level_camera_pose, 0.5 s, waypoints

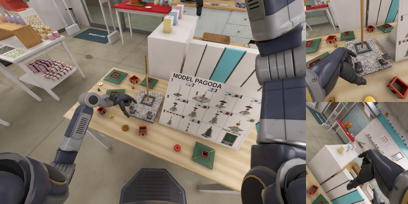R 147 82 515, 16 89 42, -10 -41 91, 72, tips 15 -12 123, 16 105 124, 6 44 75, -10 40 66, -22 39 60. L -125 542 374, 49 86 -16, -31 1 -95, 60, tips 15 5 124, 15 -98 126, 6 -44 73, -10 -41 64, -21 -39 58. Base. Camera 595, 0 79 61, 100 0 0
R537520379516589542490459591072t500500500i500500500m500500500r500500500l500500500 L469635343549586484469501405060t500500500i500500500m500500500r500500500l500500500 B500500500

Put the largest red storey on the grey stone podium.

L466630347550586486471501404060r500501502l500500501
